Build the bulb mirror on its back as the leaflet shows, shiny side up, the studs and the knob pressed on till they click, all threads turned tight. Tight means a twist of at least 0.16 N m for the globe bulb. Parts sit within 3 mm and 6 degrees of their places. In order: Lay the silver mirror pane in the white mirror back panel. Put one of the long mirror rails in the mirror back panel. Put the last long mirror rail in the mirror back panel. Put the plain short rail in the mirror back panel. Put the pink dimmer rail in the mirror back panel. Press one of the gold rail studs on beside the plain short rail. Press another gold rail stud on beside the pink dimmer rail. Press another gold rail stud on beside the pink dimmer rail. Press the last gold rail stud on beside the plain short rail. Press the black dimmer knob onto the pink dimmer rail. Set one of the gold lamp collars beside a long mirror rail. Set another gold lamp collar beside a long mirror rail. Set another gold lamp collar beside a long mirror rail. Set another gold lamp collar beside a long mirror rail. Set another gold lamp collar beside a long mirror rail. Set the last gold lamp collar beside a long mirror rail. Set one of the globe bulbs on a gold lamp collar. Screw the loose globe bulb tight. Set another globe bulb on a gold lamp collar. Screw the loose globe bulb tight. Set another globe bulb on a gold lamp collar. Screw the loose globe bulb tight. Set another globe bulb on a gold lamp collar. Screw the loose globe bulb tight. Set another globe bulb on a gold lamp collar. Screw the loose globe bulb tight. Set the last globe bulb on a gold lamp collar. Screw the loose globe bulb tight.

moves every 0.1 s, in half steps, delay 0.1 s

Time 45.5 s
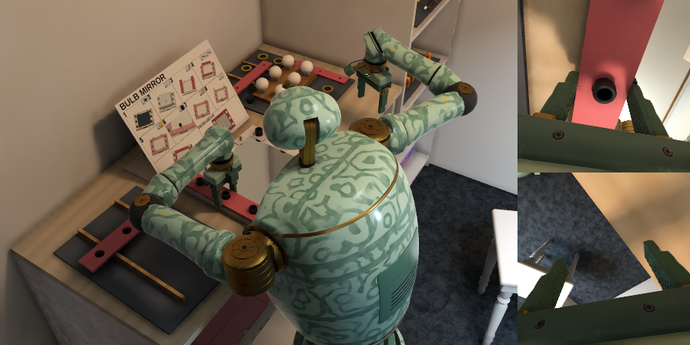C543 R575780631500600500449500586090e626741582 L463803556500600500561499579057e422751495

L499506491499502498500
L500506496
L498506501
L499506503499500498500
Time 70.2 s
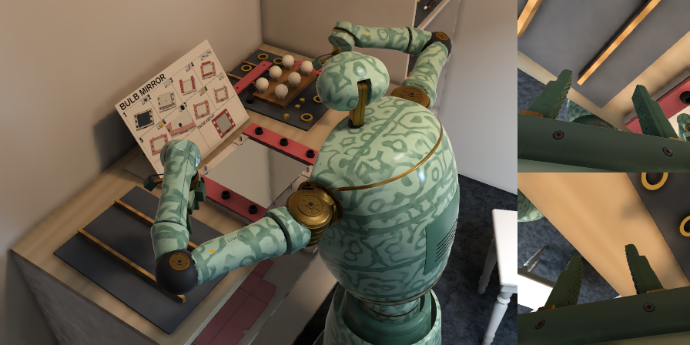C543 R550778640500600500445500584050e620739649 L446775508500600501511499599072e452735437

B510456573
L500500500498502501500 B509460566
L499500498 B507463560
L500498500500500500500 B506468552
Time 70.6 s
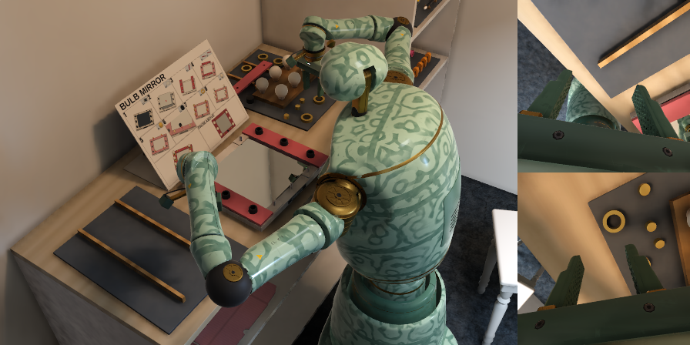C543 R529778649500600500429500570050e596739672 L457775498499600500490500600072e477735429

B505474543
B504479535
B503485525
B501491514
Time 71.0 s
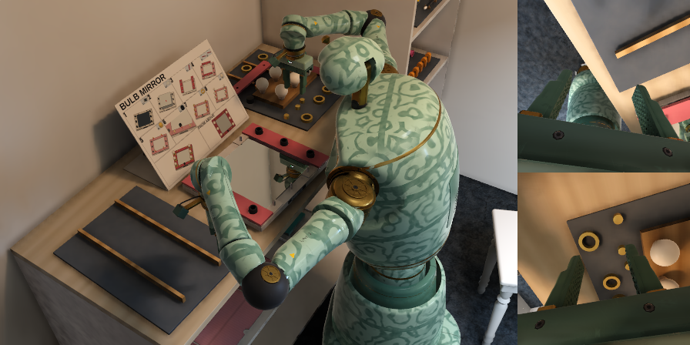C543 R516778652500600500420500560050e579739684 L464775493499600500477500597072e494734428

hold
hold
hold
hold
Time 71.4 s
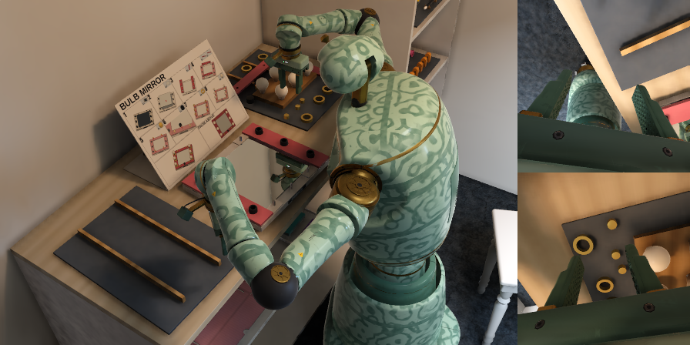C543 R513778653500600500418500558050e575739686 L466775492499600500474500597072e497734428

hold
hold
R493500516
R484504538
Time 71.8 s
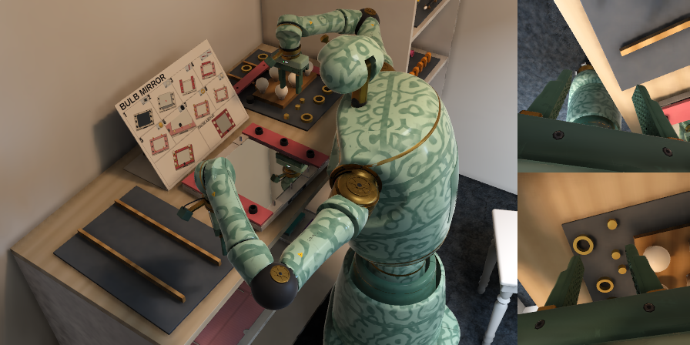C543 R513778653500600500418500558050e576739686 L466775492499600500474500597072e497734428

R472506565
R462508586
R454510603
R450512612501498502500
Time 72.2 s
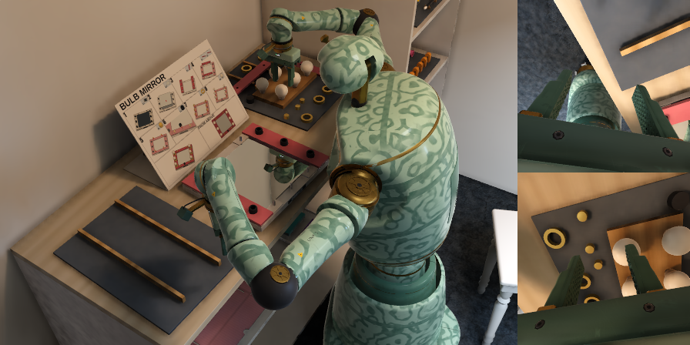C543 R506779668500600500418500558050e575739686 L466775492499600500475500597072e497734428

R448512616
R448510616501498502500
R448510616
R448512616503498501500
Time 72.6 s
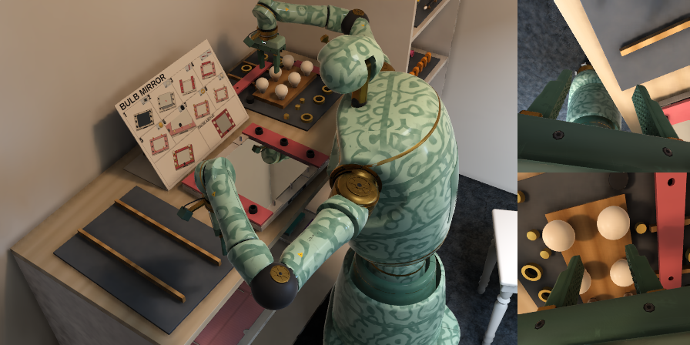C543 R495782692500600499418501557050e567739686 L466775492499600500475500597072e497734428

R454510600
R462506583
R473504562
R481502541
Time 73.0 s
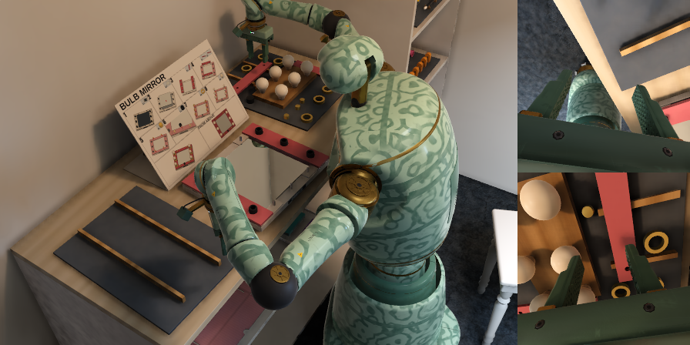C543 R486784712501600499417502556050e552738684 L466775492499600500475500597072e497734428

R487500525
R492500517
R496500509501500502500
hold
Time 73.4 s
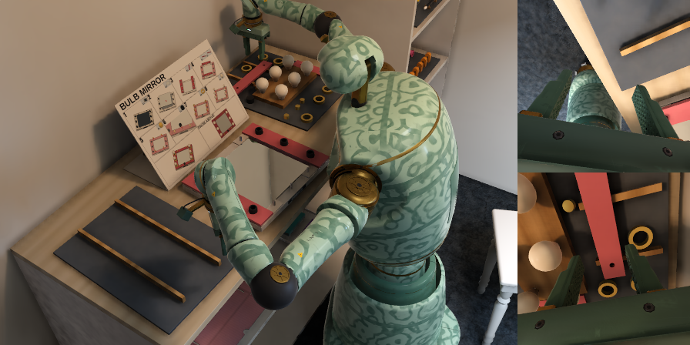C543 R483784718501600500417501556050e545738681 L466775492499600500475500597072e497734428

hold
hold
R503512501
R505526504
R504540507501500502500
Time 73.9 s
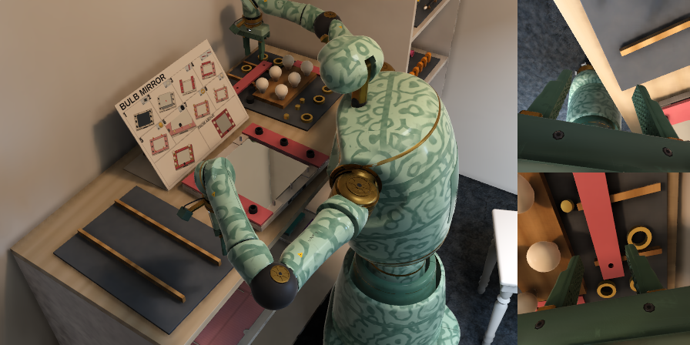C543 R483785718500600500417500556050e545738682 L466775492499600500475500597072e497734428

R503548505
R504548502
R503544501
R502538499
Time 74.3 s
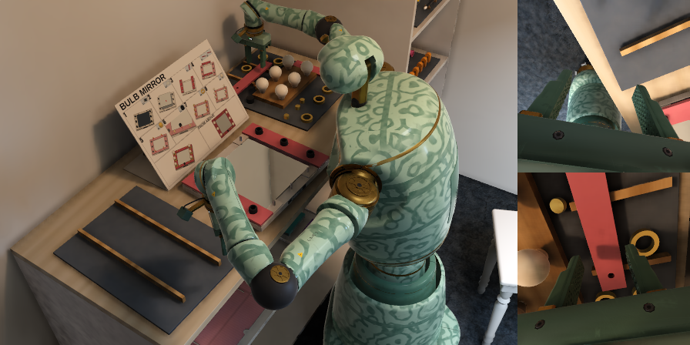C543 R484795719500600500417500556050e546742682 L466775492499600500475500597072e497734428

R502532499
R500522500
R501512502
R500504500
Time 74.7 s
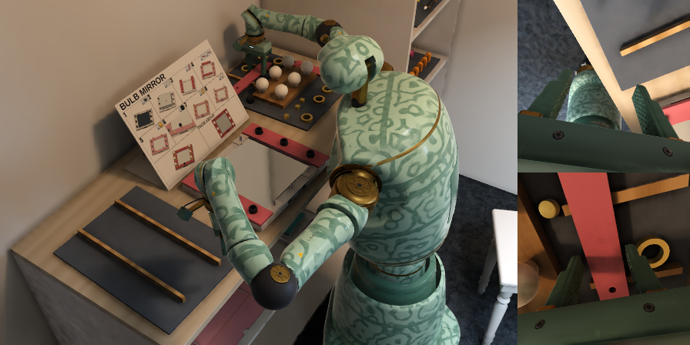C543 R484802719500600500417500556050e547746682 L466775492499600500475500597072e497734428

hold
hold
hold
R502500499502500499460
R502500499502500499460
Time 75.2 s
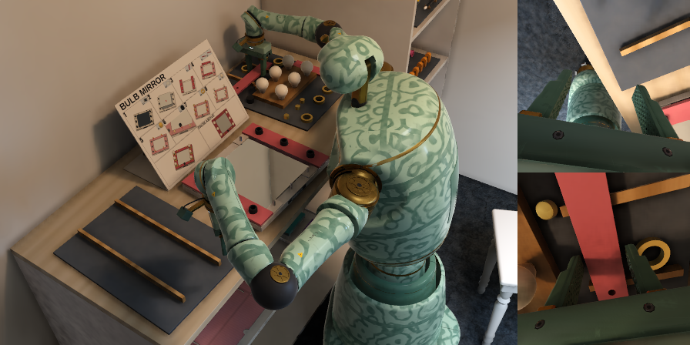C543 R484803719499600500417499556050e546746682 L466775492499600500475500597072e497734428

R502498499500500500461
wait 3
R500496500
R500480500
R502460499
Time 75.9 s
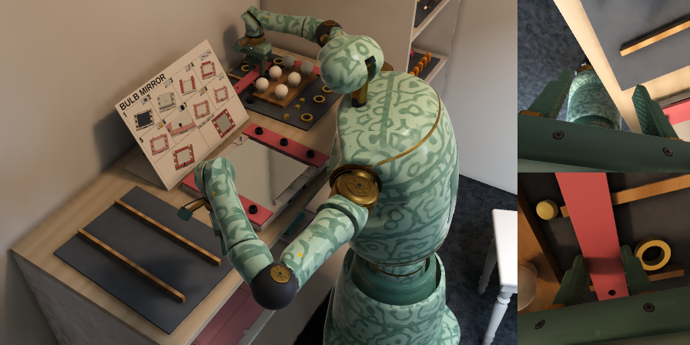C543 R484803719500600501417500556039e547746682 L466775492499600500475500597072e497734428

R505436497
R512424493
R538432474
R565450450
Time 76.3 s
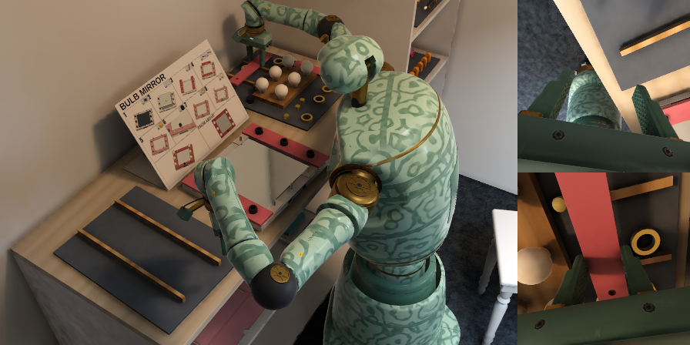C543 R485791718499600501417499556039e548741683 L466775492499600500475500597072e497734428

R581474425499502498500
R575490405
R546500389496502498500
R512500377496504498500
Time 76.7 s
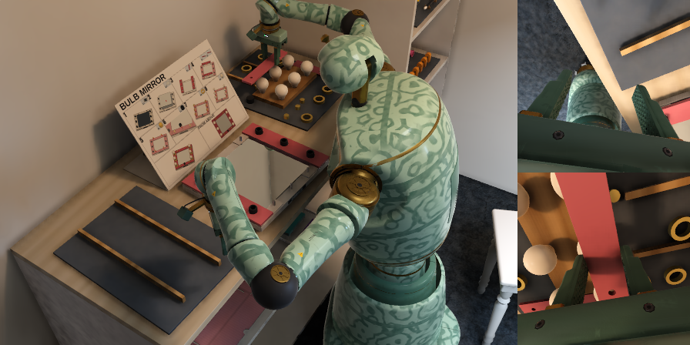C543 R499784704499600502418498557039e570740686 L466775492499600500475500597072e497734428

R484500370
R469500373
R461502374497502499500e444494497
R455502377
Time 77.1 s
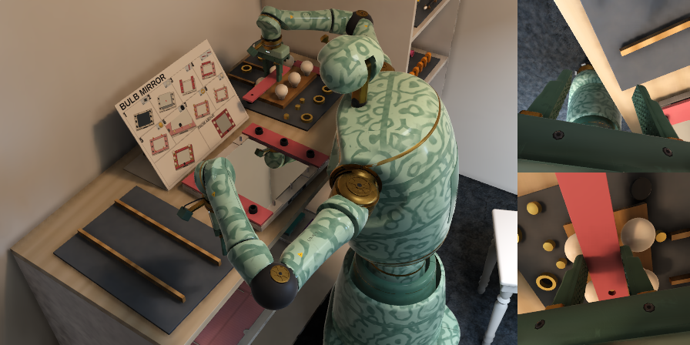C543 R498785677500600501419499558039e569741686 L466775492499600500474500597072e497734428

R451500377500502500500
R450500376499502498500
R454504382497502499500
R459508394
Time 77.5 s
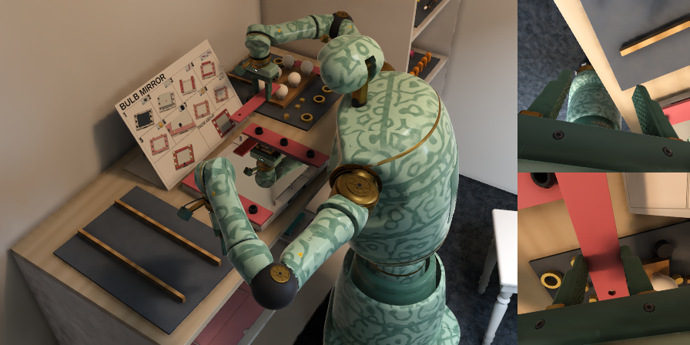C543 R489785652501600501420500560039e552740684 L466775492499600500475500597072e497734428

R470522422498502501500
R483532454
R493530481
R498520494
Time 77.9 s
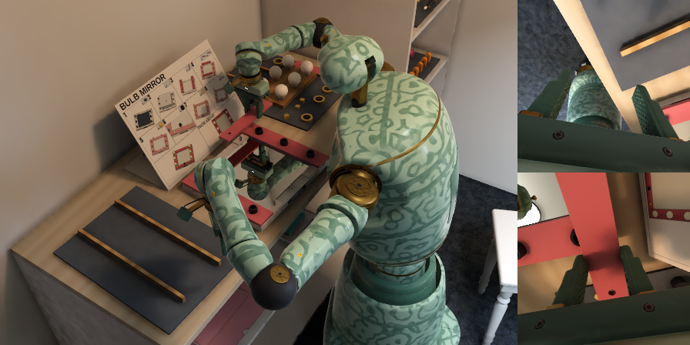C543 R482789635501600501421500561039e539742679 L465775492499600500475500597072e497734428

hold
R500502500
hold
hold
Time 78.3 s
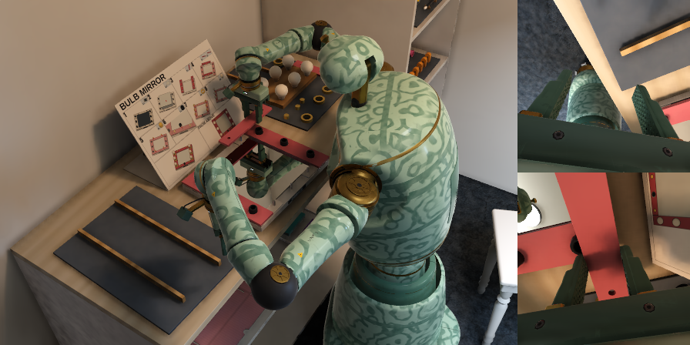C543 R482792634501600500421500561039e539744679 L466775492499600500475500597072e497734428

R502498499
hold
R499498498
R489500486
R477502467
R461502449
R451502437
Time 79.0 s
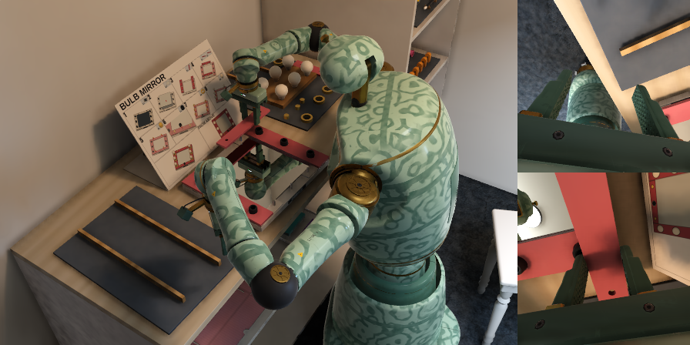C543 R480792631501600500421500561039e535744677 L466775492499600500474500597072e497734428

R445502428
R447504427
R458510444499500503500
R470518460
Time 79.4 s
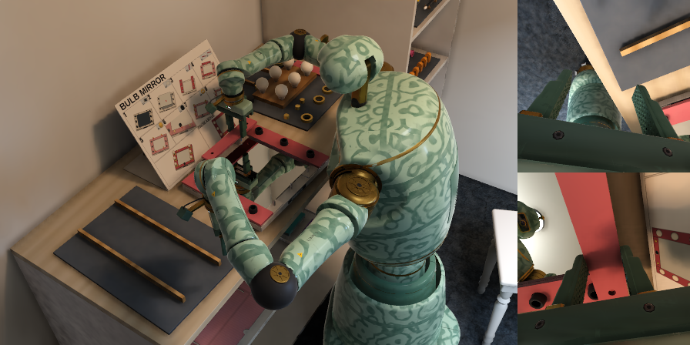C543 R468793617501600501421500561039e520745666 L466775492499600500475500597072e497734428

R484518479
R496516493
hold
hold
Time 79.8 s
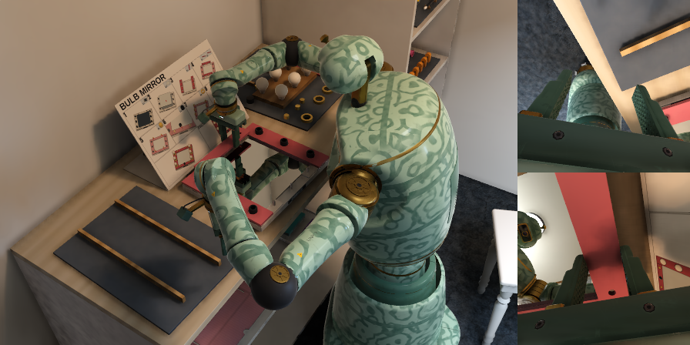C543 R464797611500600500421500561039e516747662 L466775492499600500475500597072e497734428

hold
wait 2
R501500502
R500504500500498500500
R500510500
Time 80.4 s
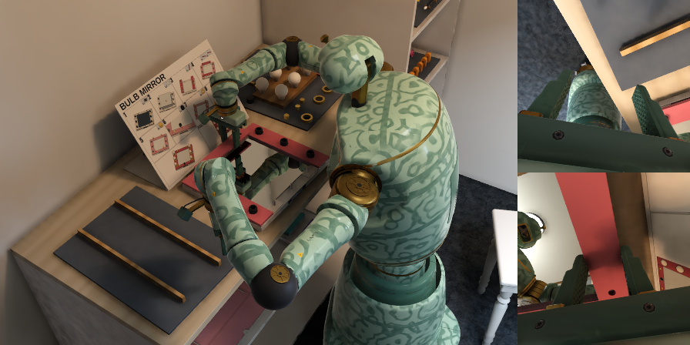C543 R464797611500600500421500561039e516747662 L466775492499600500475500597072e497734428

R500510500
R503510501
R503510501
R502510499
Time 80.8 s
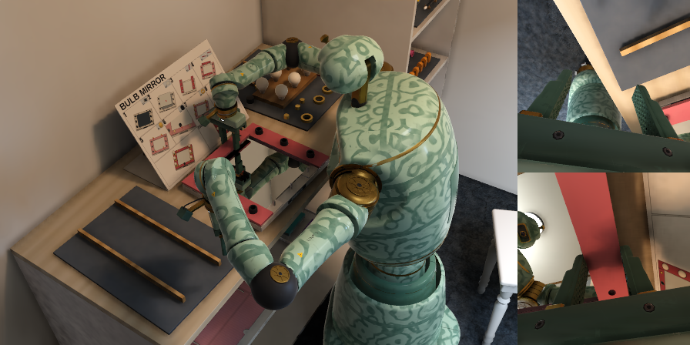C543 R464800611500600500420500560039e516748662 L466775492499600500475500597072e497734428

R500512500
R501512502
R503508501
hold
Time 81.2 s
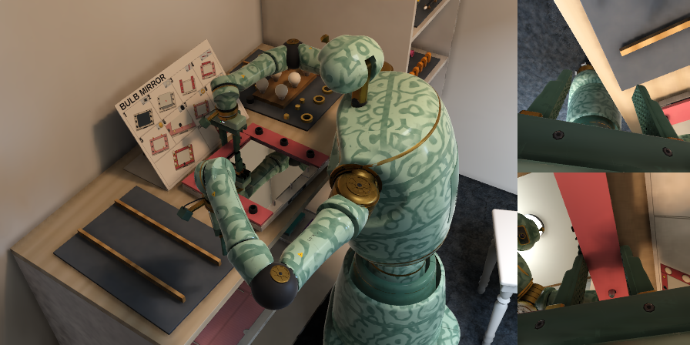C543 R464801611499600499420500560039e516750662 L466775492499600500475500597072e497734428

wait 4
R504504502
hold
hold
R504504502
hold
hold
hold
R505502504
hold
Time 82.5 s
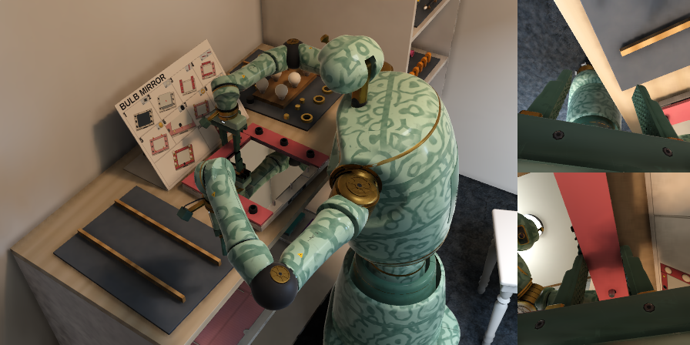C543 R464801611499600499420499560039e516750663 L466775492499600500475500597072e497734428

R505500504
hold
hold
R504502502
R504504502
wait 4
